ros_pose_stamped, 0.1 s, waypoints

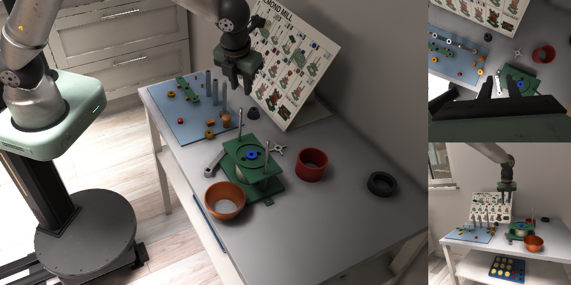R 607 149 237, 7 22 -97, 96 -27 0, 30. Camera 821 -591 806, -26 66 -71, 93 36 -1
pose: {position: {x: 0.6066, y: 0.1494, z: 0.2366}, orientation: {x: -0.792, y: -0.600, z: -0.095, w: 0.070}}
gripper: {position: 0.0300}

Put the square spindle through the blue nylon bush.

pose: {position: {x: 0.5236, y: 0.2625, z: 0.1969}, orientation: {x: -0.868, y: -0.403, z: -0.262, w: 0.123}}
